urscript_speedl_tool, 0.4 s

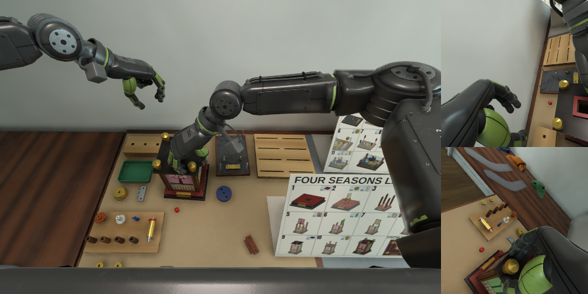R -79 464 260, 1 100 0, -95 1 -30, 37, tips 15 21 124, 24 72 126, 7 73 125, -10 40 66, -22 39 60. L -194 357 404, 2 100 1, -77 2 -64, 37, tips 15 -21 124, 24 -73 126, 6 -72 125, -10 -41 66, -21 -39 60. Base. Head 0 55. Camera 680, 0 82 57, 100 0 0

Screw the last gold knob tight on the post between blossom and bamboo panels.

speedl(in_tool([-0.004, 0.000, -0.001, 0.00, 0.00, -1.79]), a=5) # right
rq_move(171) # right
set_thumb([0.000, 0.007, 0.000]) # right
set_index([-0.003, -0.007, 0.000]) # right
set_middle([0.000, -0.005, 0.000]) # right
set_ring([0.000, 0.000, 0.000]) # right
set_little([0.000, 0.000, 0.000]) # right
speedl(in_tool([-0.001, 0.000, 0.000, 0.00, 0.00, 0.00]), a=5) # left
rq_move(158) # left
set_thumb([0.000, 0.000, 0.000]) # left
set_index([0.000, 0.000, 0.000]) # left
set_middle([0.000, 0.000, 0.000]) # left
set_ring([0.000, 0.000, 0.000]) # left
set_little([0.000, 0.000, 0.000]) # left
set_base([0.000, 0.000, 0.000])
set_head([0.00, 0.00])
